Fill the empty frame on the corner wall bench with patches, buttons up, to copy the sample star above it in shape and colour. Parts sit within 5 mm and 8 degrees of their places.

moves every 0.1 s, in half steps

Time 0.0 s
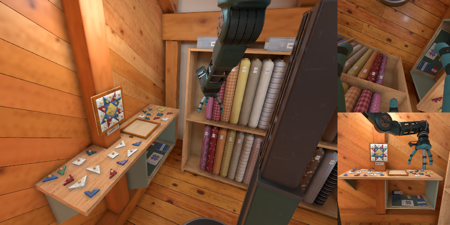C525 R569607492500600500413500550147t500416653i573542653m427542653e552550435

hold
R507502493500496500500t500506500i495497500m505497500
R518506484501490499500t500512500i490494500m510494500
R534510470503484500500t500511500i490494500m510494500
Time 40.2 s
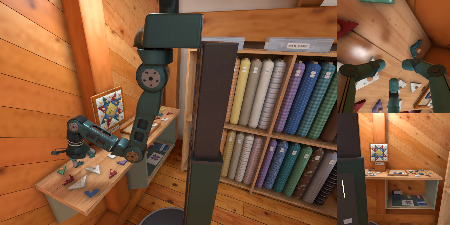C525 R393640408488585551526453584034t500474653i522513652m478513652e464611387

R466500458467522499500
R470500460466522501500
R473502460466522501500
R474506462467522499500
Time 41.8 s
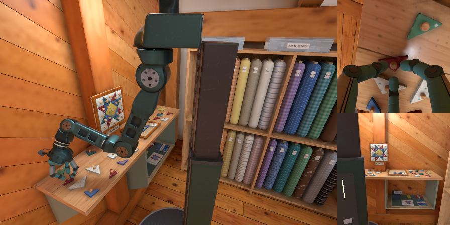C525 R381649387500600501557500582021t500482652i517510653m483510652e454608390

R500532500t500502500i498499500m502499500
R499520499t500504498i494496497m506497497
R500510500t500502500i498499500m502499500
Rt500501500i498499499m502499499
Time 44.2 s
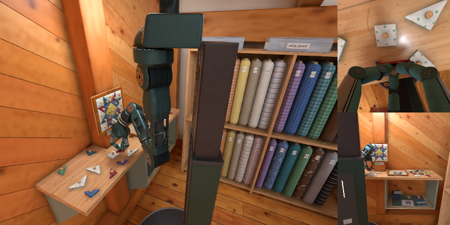C525 R437639430489599506592507538008t500488650i511506651m489506650e489615382

R552502607501528499500
R544500610499526499500
R541498613497526497500
R538498613497526497500
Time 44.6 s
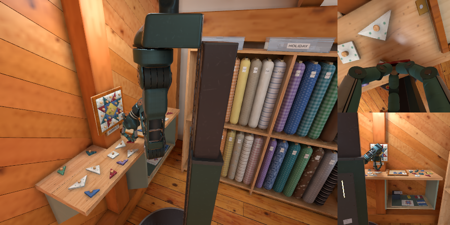C525 R446639453491599507598507519008t500488650i511506651m489506650e484614394

R536498613497526497500
R531498614497524497500
R528496614497522497500
R527496615499522496500
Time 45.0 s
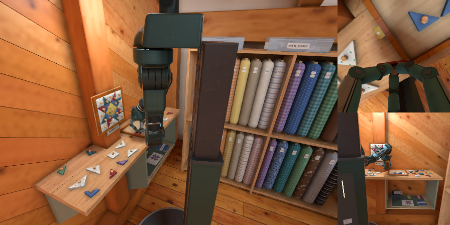C525 R453638476494600505600506502008t500488650i511506651m489506650e483610412

R524498615497522497500
R523498613496522496500
R523500613496522496500
R523504613497522497500
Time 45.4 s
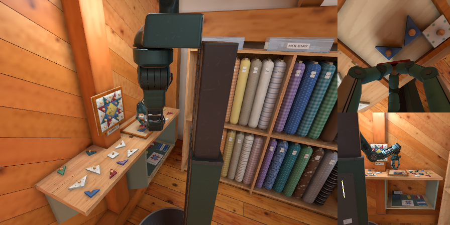C525 R458639500497600501599503486008t500488650i511506651m489506650e483601431

R521508612497520497500
R518508599500518497500
R515508583500516497500
R512508559500512497500
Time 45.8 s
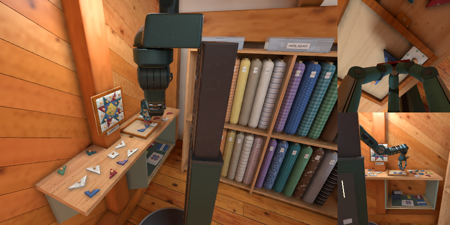C525 R462640519499600499596500473008t500488650i511506651m489506650e483587447

R508504536501508499500
R503504516
Rm513493493
hold
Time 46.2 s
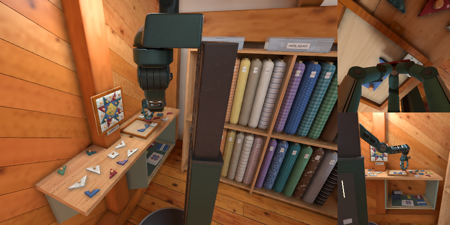C525 R463641522500600500596500471008t500488650i511506651m489506650e483583452

hold
R496516501501502499500
R496532504
R496538501500502500500
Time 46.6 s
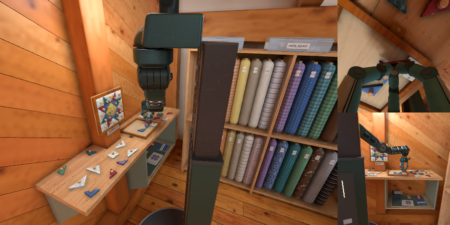C525 R462645523500600500595500470008t500488650i511506651m489506650e483583451

R499528501
R500518500
R501512499
R503510497
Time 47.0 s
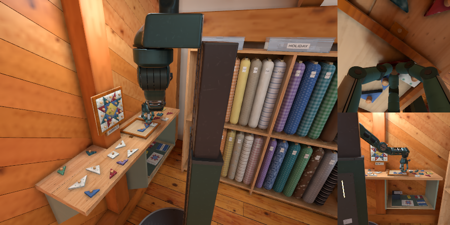C525 R462649523500600500595500470008t500488650i511506651m489506650e483582452

R501508499
hold
hold
hold
R500500500500502500500t500505498i493495496m507497497
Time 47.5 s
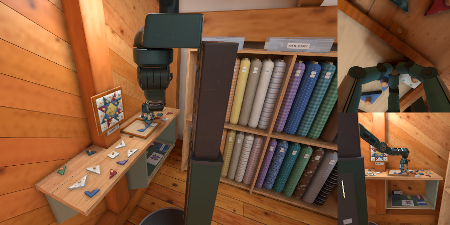C525 R462650523500600500595500469008t500488650i511506651m489506650e483582452

Rt500499500i499500500m501500500
Ri501500500m499500500
R500500500500498500500t500498500i501501500m499501500
R500498500t500498500i502501500m498501500
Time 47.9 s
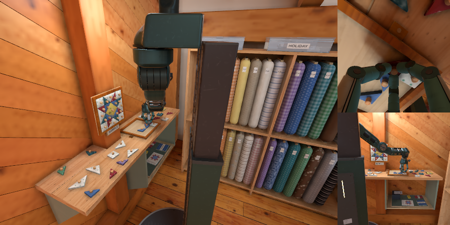C525 R462650523500600500595500469012t500486651i513507651m488507651e483582452

R500496500t500498500i502501500m498501500
R500484500t500491500i508505500m492505500
R500472497t500491501i508504501m492505501
R498464489t500492501
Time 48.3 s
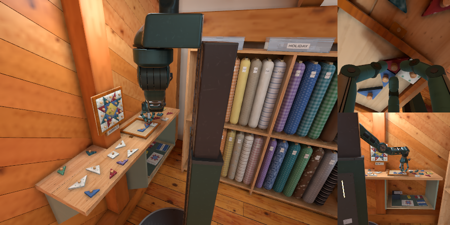C525 R462646522500600501595500469028t500478651i520511652m481511651e483583451

R494466478t500496501i503502501m496502501
R490474461
R485482441497500500500
R482488420497502500500
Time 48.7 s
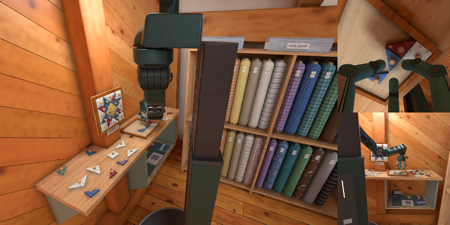C525 R460640513500600500595500469033t500475652i521512652m478513652e482591444

R479488404
R477494395
R477498395
R478502397497502500500
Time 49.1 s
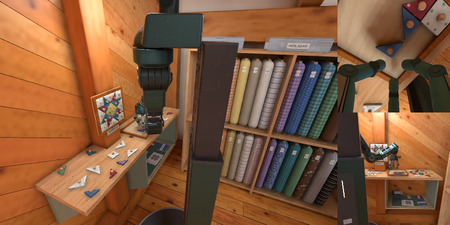C525 R455639492500600500595500468033t500475652i521512652m478513652e481603427

R478504397
R478504397500502500500
R478504394
R480504395
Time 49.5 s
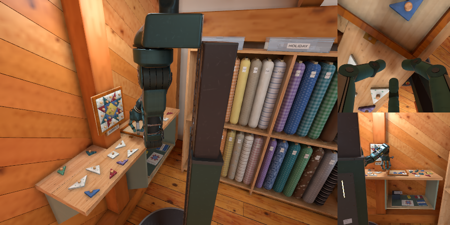C525 R451640470500600501594501467033t500475652i521512652m478513652e482611408

R481506397497502500500
R481512397
R481516400
R484516413
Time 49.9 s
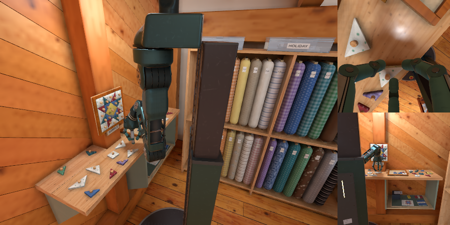C525 R447642449500600500594500466033t500475652i521512652m478513652e485614390

R487512428
R492510448
R495506467
R498502486
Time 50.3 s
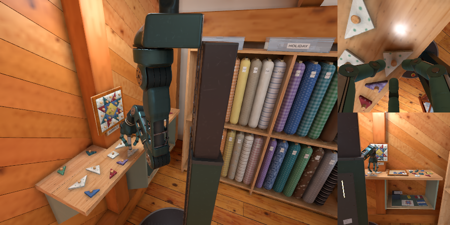C525 R445644439500600500594500466033t500475652i521512652m478513652e489614380

R499502496500502500500
hold
R500500500
R500502500t500502500i498499500m502499500
R500518500t500507500i493496500m506496500
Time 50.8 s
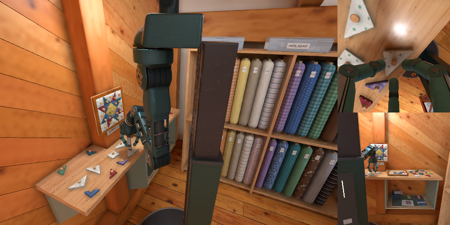C525 R445644439500600500594500465033t500475652i521512652m478512652e490614380

R501534499t500511500i490494500m510494500
R501538499t500511500i491495500m510494500
R501532499t500503499i495497498m505497498
R500520500t500501500i499499500m501499500
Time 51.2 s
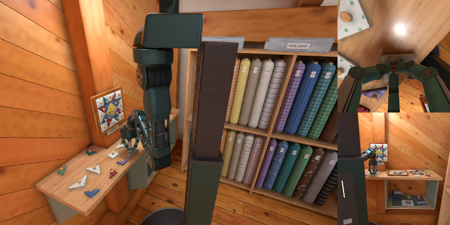C525 R445651438500600500594500466011t500486652i512507652m488507652e491614377

R500510500t500502499i498499499m502499499
Rt500507497i491495496m509495496
Rt500512495i485491492m515491492
R500504500t500513494i483490490m517490490
R500500500
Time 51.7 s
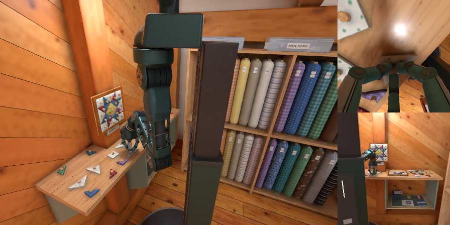C525 R445652439500600500594500465008t500488651i511506651m489506651e491614377

R500490500
R501476501
R501460510500498500500t500508496i489494494m510494494
R503452521
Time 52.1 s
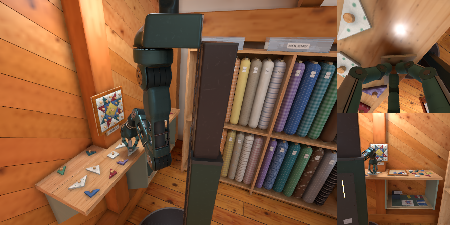C525 R445647439500600500594500466008t500487652i511506651m490506651e490614379

R507460542500498500500
R513472563500496500500
R522480585500494500500
R531482598499494499500
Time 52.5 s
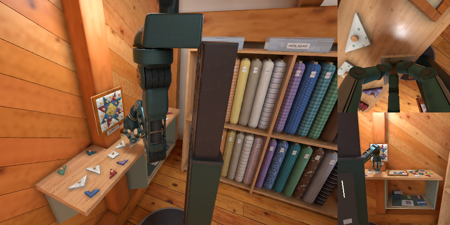C525 R448641451499600501595501469008t500487652i511506651m489506651e485614391

R536488604499494499500
R537492606500494500500
R539496604500492500500
R539496604501492499500t500510495i487492493m512493493
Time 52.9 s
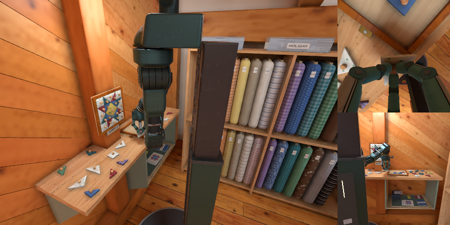C525 R456639474500600499596500473008t500487652i511506651m489506651e483610411

R539502602501492499500t500511494i485491491m514492491
R539506602503494500500t500513494i484490490m516491491
R536508589501494501500
R530508573
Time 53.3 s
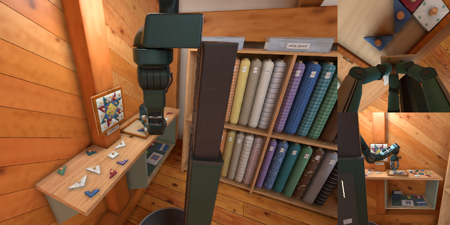C525 R464640494499600499598500478008t500488652i511506652m490506652e485603428

R521506551501496499500m516491490
R512504532
R506502516t500510495i487492493m512493493
Rt500508496i490494495m509495495
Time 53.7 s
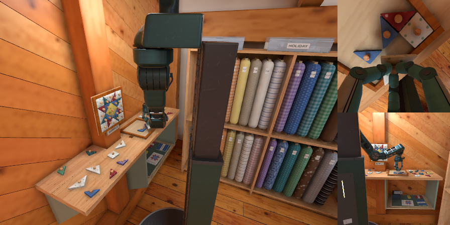C525 R467641502500600500598500480008t500488652i511506652m490506652e486599435

Rt500507496
Ri490494494
R499502499
R497516500500502500500
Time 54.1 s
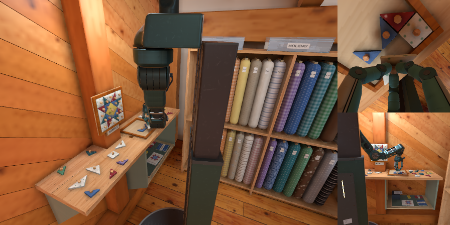C525 R467641502500600500598500480008t500487652i511506652m489506652e486599434

R497530500t500509496i489493494m510494494
R497534500500502500500
R499530499
R501520499
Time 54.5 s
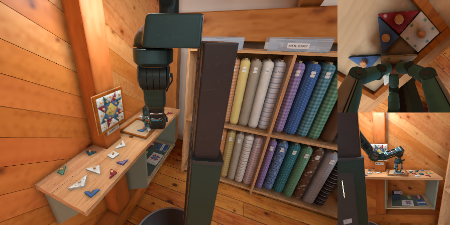C525 R467647502500600500598500479008t500487652i511506652m489506652e486600433

R504512499
R503508500
R501508499
Ri490494494
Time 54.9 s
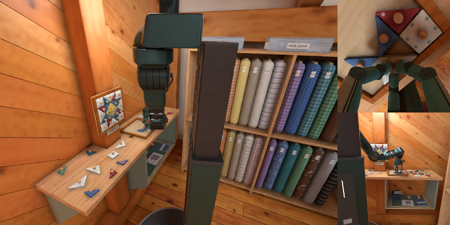C525 R467649502500600500598500479008t500487652i510506652m490506652e486600433

hold
Ri490493493
R500502500i490494494m509495495
Rt500507497i492495496m508496496
R500502500500502500500t500502499i497498499m503498499
R500500500t500499500i501500500m499500500
Rt500499500m499501500
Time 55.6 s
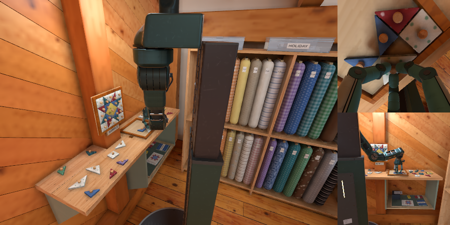C525 R468649502500600500597500478010t500485653i512507652m489507652e486600433

R500500500500498500500t500498500i502501500m498501500
R500498500t500498500i502501500m498501500
R500494500t500494500i506503500m495503500
R500482500t500489500i509505500m491505500
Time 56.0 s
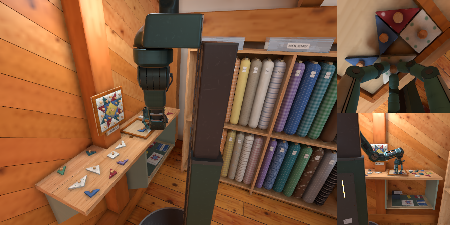C525 R468649502500600500598500479018t500481653i515509652m485508652e486600433

R499472499t500491500i508505500
R495466494t500495500m494504501
R490466482499502501500
R480472465497504503500
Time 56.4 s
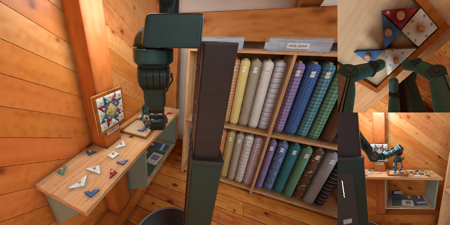C525 R466642500499600500597501478034t500474653i522513652m478513653e486600432

R469480450496506504500
R459486432494506505500
R451488420493506507500
R449494412493508507500
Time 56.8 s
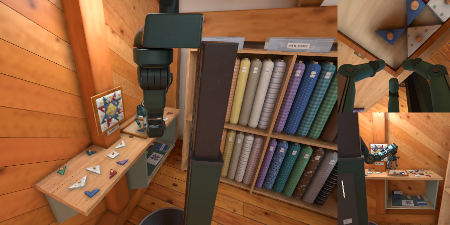C525 R457639485495600496596504473034t500474653i522513652m478513653e484606423

R449498412494508508500
R449500412494508508500
R449502412493508507500
R449502412493508507500
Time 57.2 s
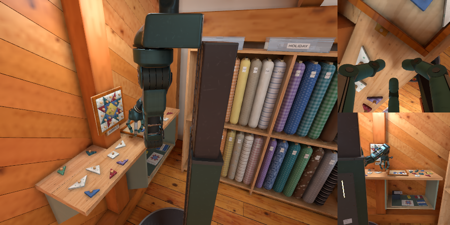C525 R446639466490599493594507467034t500474653i522513652m478513653e482611409

R449502412494508508500
R449504412492508509500
R449506412492508509500
R444510416494508508500
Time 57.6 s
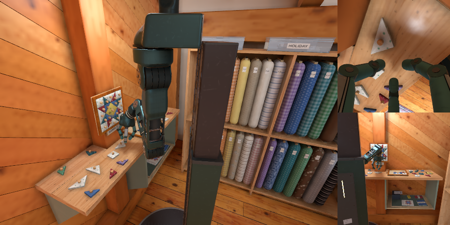C525 R435640448483598489592511461034t500474653i522513652m478513653e483614394

R443514420493506507500
R445514434494504505500
R452512449494504505500
R465508464497504505500
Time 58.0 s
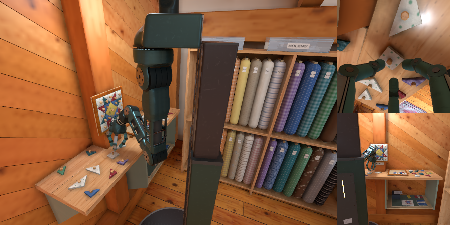C525 R424642435480597486590512458034t500474653i522513652m478513653e486615386

R477504477
R488502489
R497502497499500501500
R500500500
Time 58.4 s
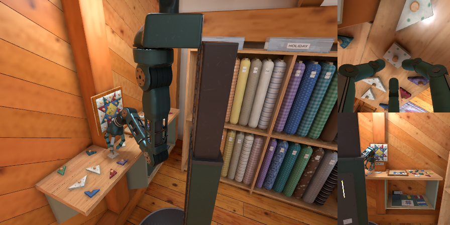C525 R422643432478597485589513457034t500474653i522513652m478513653e487615385

hold
R499504501t500503500i498499500m503498500
R496524501t500509500i493496500m508496500
R493544501t500512500i490494501m511494500
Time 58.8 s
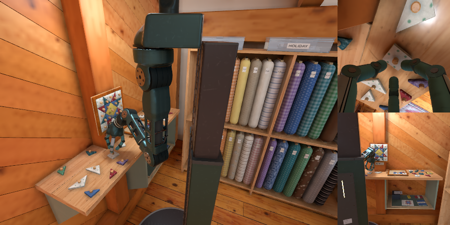C525 R421646433478596485589513457025t500480653i519511652m482510653e487615385

R493546501t500511500i490494500m505497500
R496534501t500505500i495497500m506497500
R499518499t500502499i497498498m504498498
R500510497t500505497i495497497m509495496
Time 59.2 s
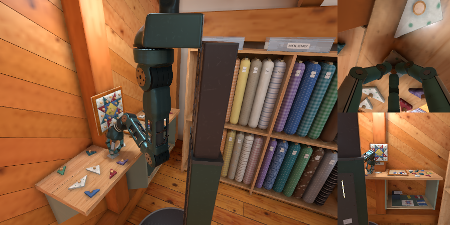C525 R420651433478596485589514457010t500486652i511506651m487507653e488615384

Rt500509495i492495496m513492493
R499508499t500512494i488493494m516491491
R499506499t500513493i487492492m517489489
R499502499t500513493i487492493m518489489
R499492499i487492493
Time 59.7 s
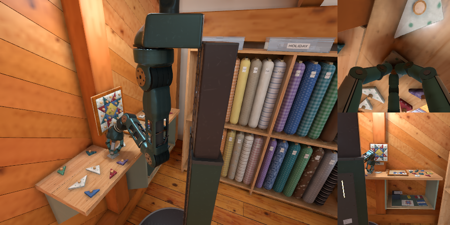C525 R420651433478597485589513457008t500488651i510506651m488507652e488615384

R501478499i487492493
R511462504i487492492
R523454511
R534462529
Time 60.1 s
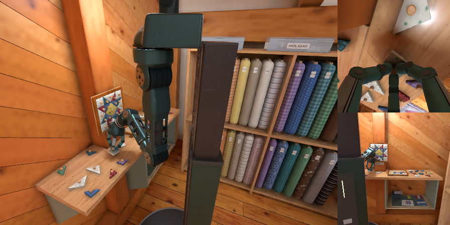C525 R423644434478596485589514457007t500488651i510506651m488507652e487615385

R542476548
R551484567499498501500i487491492m518488488
R557486580i487491492m518488488
R557488591500498503500i487491492m518488488
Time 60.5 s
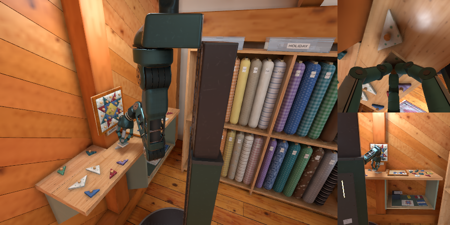C525 R434640449477596485589515458007t500488651i510506651m488507652e484614392

R552490595i487491492m518488488
R549492598500498500500i487491492m518488488
R546494598500496500500i487491492m518488488
R541496600499496501500i488491492m518488488
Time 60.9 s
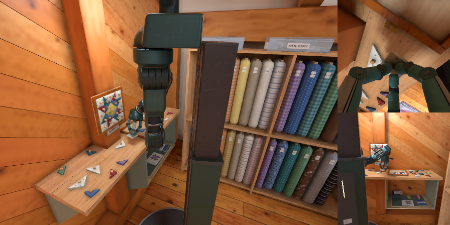C525 R444639469476596483590516459007t500488651i510506651m488507652e483611408

R532496600499496501500i488491492m517488488
R511496603500496500500i488491492m517488488
R482500601501494499500i488491492m517488488
R452504591503492497500i488491492m517488488
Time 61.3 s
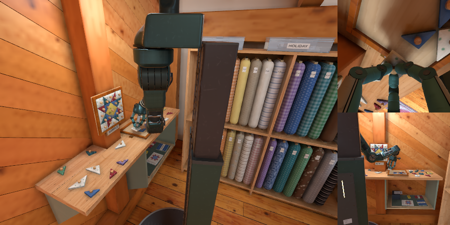C525 R445639490476595481592516463007t500488651i510506651m489507652e482603428

R430506575503490497500i488491492m517487488
R423508555504490496500i488491492m517487488
R431506537504492496500i488491492m517487488
R449506521504494496500i488491492m517487488
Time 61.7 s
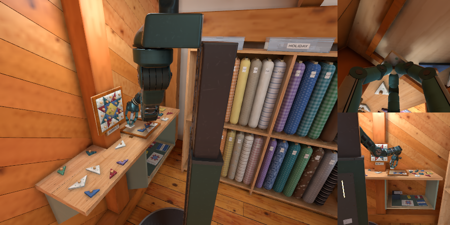C525 R431640501480596481594513469007t500488651i510506651m489507652e475592442

R465504509i488491492m517487488
R481502503i488491493m517487488
Ri488490493m517487488
Ri489490493m517487488
